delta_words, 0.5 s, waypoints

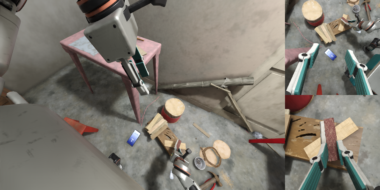R 274 863 34, 27 87 42, 85 0 -53, 22. L 3 226 194, 34 94 -1, -3 0 -100, 62. Camera 1039, 0 85 53, 100 0 0

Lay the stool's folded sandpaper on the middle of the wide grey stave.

R left 37 up 157 away 78 tipaway 2 ccw 25 close 2 L right 0 tipaway 0
